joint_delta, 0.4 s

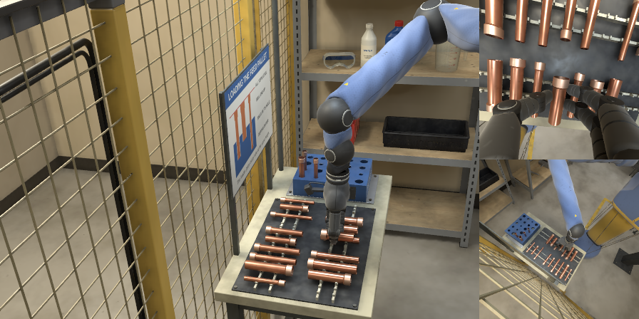R joints 90 34 -112 111 -71 -11 -127, 684 -155 70, 6 -4 -100, 37 -93 6, 20, tips 0 -22 176, 15 22 178, -15 18 178. Torso joints 835. Base. Camera 139 1022 976, 52 -72 -46, -83 -55 -7

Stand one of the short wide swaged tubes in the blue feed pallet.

R500599545557538476761486t500522491i500484494m500482493 T497 B500500500
